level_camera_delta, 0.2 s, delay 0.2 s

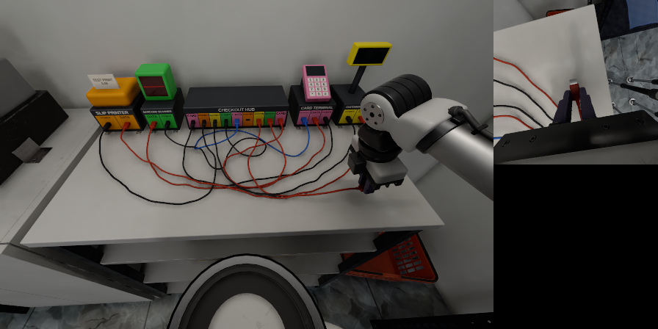R 282 362 255, 30 96 2, 6 0 -100, 16. Base. Head 0 49. Camera 429, 0 75 66, 100 0 0

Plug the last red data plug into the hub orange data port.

R455471532500467500484 B500500500 E500499
